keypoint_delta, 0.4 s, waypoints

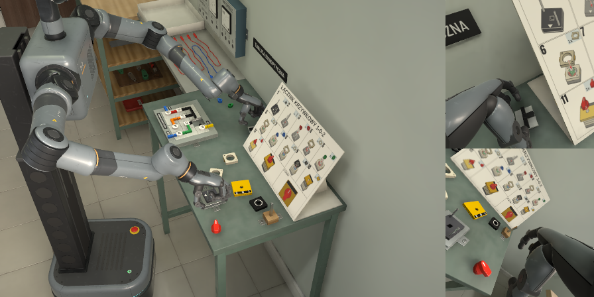R -32 1149 1012, 18 93 -31, 96 -10 25, 39, tips 17 8 116, 27 84 117, 6 44 75, -13 40 67. L 117 1246 1520, 7 95 -30, -94 -3 -33, 34, tips 17 -12 111, 27 -80 113, 6 -44 75, -13 -40 66. Camera 1292, 0 67 74, 100 1 0

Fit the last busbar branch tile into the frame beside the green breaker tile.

R499500500505500502497501499t500500500i500500500m500500499r500500500 L503515501500499496508498500t500500500i500500500m500500500r500500500
